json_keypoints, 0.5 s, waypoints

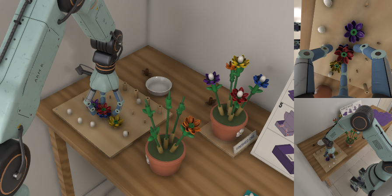R 411 213 828, -10 3 -99, 98 -14 -11, 59, tips 0 -36 147, 31 18 146, -34 23 147. Base. Camera -164 -547 1658, 55 54 -64, 71 -71 2
{"arm": {"points": [423.8, 210.1, 947.6, 372.3, 218.6, 832.5, 450.3, 207.9, 824.1], "thumb": [0.0, -36.3, 146.9], "index": [31.1, 18.1, 146.2], "middle": [-33.6, 22.6, 147.4]}, "base": [0.0, 0.0, 0.000]}

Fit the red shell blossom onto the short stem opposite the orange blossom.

{"arm": {"points": [411.9, 211.6, 949.2, 373.6, 215.2, 829.1, 451.0, 210.3, 829.3], "thumb": [0.0, -36.2, 147.0], "index": [31.2, 18.3, 146.2], "middle": [-32.3, 18.4, 147.0]}, "base": [-0.1, -0.1, 0.000]}
